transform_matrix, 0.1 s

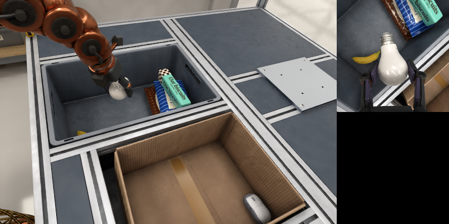R 606 204 300, 30 12 -95, 76 -63 16, 58. Camera 505 -291 778, 33 57 -75, 91 -40 9
matrix: 0.579 0.758 0.302 0.606 0.766 -0.632 0.117 0.204 0.279 0.163 -0.946 0.300; gripper: 0.058

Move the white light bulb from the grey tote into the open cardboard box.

matrix: 0.643 0.699 0.314 0.620 0.713 -0.696 0.087 0.153 0.279 0.168 -0.946 0.317; gripper: 0.055
